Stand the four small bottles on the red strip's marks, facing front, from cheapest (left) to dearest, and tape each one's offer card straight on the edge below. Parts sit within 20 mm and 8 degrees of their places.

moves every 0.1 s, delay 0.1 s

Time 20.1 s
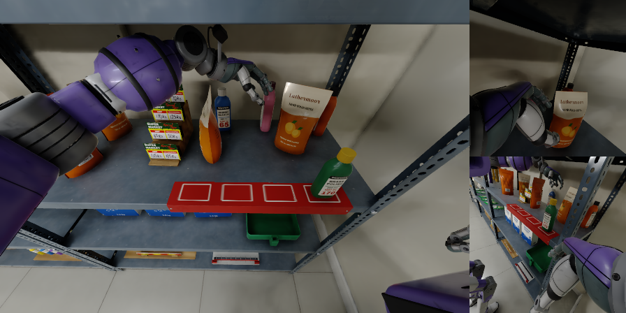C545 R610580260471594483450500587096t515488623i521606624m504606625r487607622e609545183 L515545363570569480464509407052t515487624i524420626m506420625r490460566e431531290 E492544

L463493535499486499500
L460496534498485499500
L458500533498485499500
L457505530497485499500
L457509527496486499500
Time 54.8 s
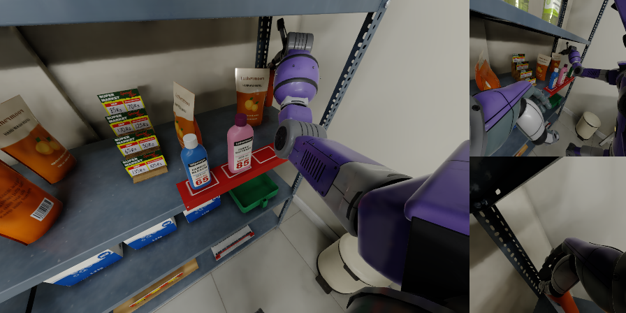C545 R539544428452556568581498558024t514528624i523566625m505567625r490542556e535562319 L420543223570571496494500400046t515484624i523422626m506423625r490460566e416516135 E469544

R513501445501512501500
R507506443501511500500e494540474
R501507443501509500500
R494506443501508500500t504522493r500501499e497533472
R487505445501508501500e503529474
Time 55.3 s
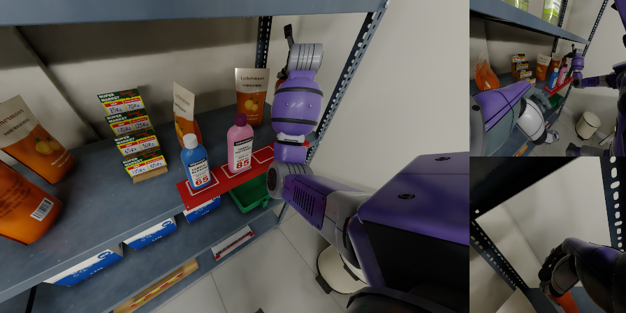C545 R543546399465553577591498542024t514528624i523566625m505567625r490543556e532582306 L420543223570571496494500400046t515484624i523422626m506423625r490460566e416516135 E469544

R480505446501508501500e508525476
R476505448501507501500e498520477
R474504449500506501500e481516476
R474505449498507500500
R476504449497508500500
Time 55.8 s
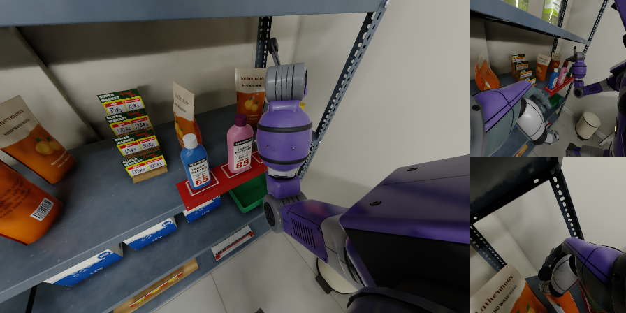C545 R532549372475552582595498530024t515528624i523566625m505567625r490543555e528593293 L420543223570571496494500400046t515484624i523422626m506423625r490460566e416516135 E469544

R479504448497508500500
R484503452496507500500
R488502459496506500500e488503489
R493504476e496503492
R497508491t503517495i499491497m501493498e501504493
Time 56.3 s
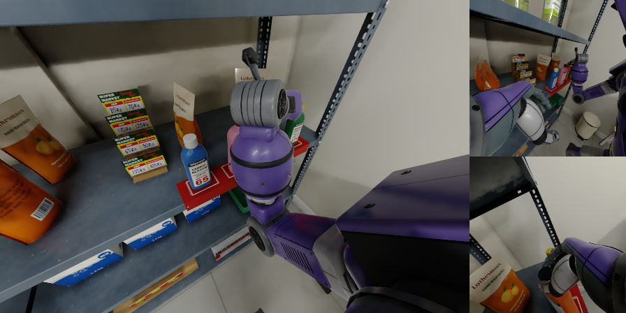C545 R525551350484555582598500519024t515528624i523566625m505567625r490543555e521596285 L420543223570571496494500400046t515484624i523422626m506423625r490460566e416516135 E469544

R499507499t501506498i500497499m500497499
Rt500499500i500501500m500501500
Ri500501500m499501500
Rt500499500i500502500m500502500
Rt500498500i500502500m500502500
Rt500494500i500506500m500506500r500499502
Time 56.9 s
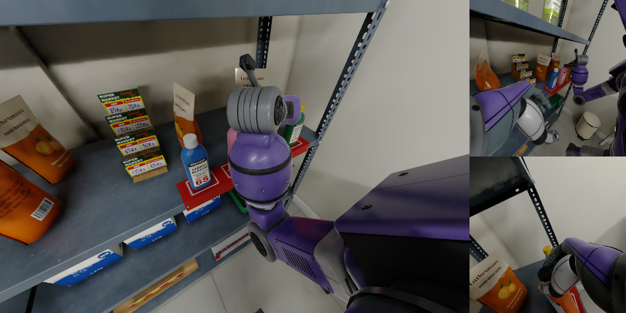C545 R524553350485556581598500519029t515525624i524569625m506570625r490543555e521596283 L420543223570571496494500400046t515484624i523422626m506423625r490460566e416516135 E469544

Rt500491500i500509500m500509500r500499505
Ri500507500m500507500r500499505
Rm501503500r500499505
Rr500499505
Rr500499504
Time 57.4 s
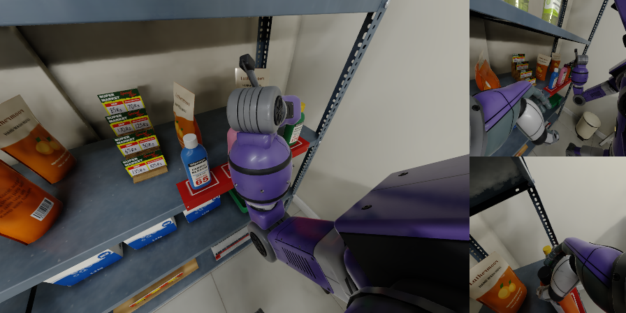C545 R524553350484556581598500519046t515517624i524577625m506578625r490541563e521597283 L420543223570571496494500400046t515484624i523422626m506423625r490460566e416516135 E469544

Rr500499503
Rr500499502
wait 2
R499487506502500499500t500497500i500503500m500503500
R499475512505498498500
R502475518508494496500
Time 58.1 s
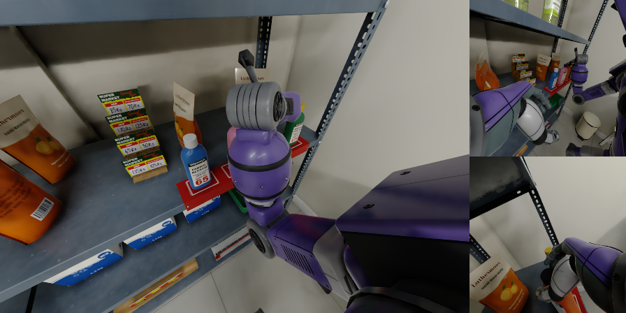C545 R524548352484554583598498520050t515514624i524579625m506580625r490540566e520594287 L420543223570571496494500400046t515484624i523422626m506423625r490460566e416516135 E469544

R505483522511490493500
R507490524511487492500e532508501
R507493526511484492500e544508501
R507497527510480492500e551508498
R508501527509477491500e554507494
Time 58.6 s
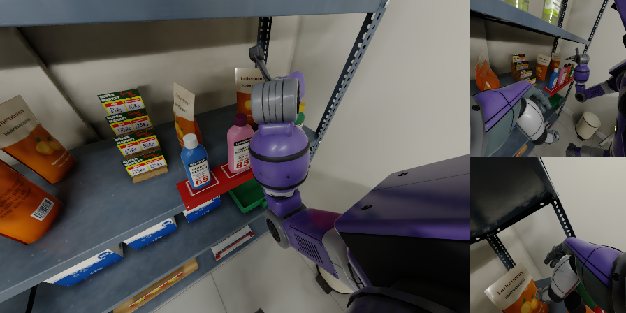C545 R526542366469541586588480542052t515514624i524580625m506580625r490540566e538596289 L420543223570571496495500400046t515484624i523422626m506423625r490460566e416516135 E469544

R509503524507474490500e555504492
R509504519504473490500e557498492
R508504513502473490500e558491494
R508503508500473490500
R508501502496473490500
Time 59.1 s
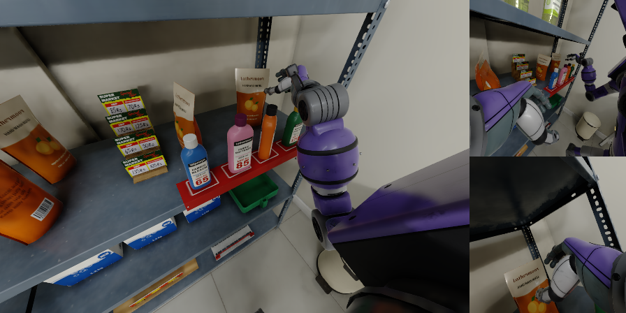C545 R529544374440545566555463575052t515514624i524580625m506580625r490540566e566594287 L420543223570571496495500400046t515484624i523422626m506423625r490460566e416516135 E469544

R507498497494473490500e558468503
R505496492492474490500
R504495487489474489500
R502495484488475489500
R500496481487475489500
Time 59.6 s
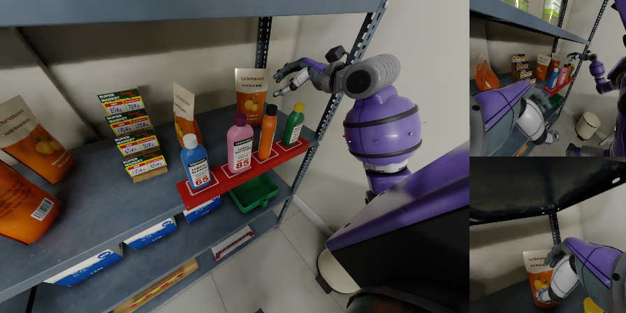C545 R531543368429565526508471595052t515514624i524580625m506580625r490540566e590577291 L420543223570571496495500400046t515484624i523422626m506423625r490460566e416516135 E469544

R499498478486475489500
R498500477486476489500
R497503477486478490500
R497504479487481491500
R499503487492488495500
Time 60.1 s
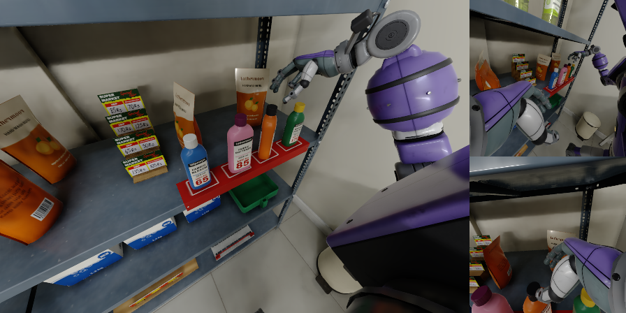C545 R530544355441578480465497594052t515514624i524580625m506580625r490540566e597560297 L420543223570571496494500400046t515484624i523422626m506423625r490460566e416516135 E469544

R500501495
hold
hold
hold
R494509498t500501500m500499500
R489518496t500507500i500497500m500497500r500500499
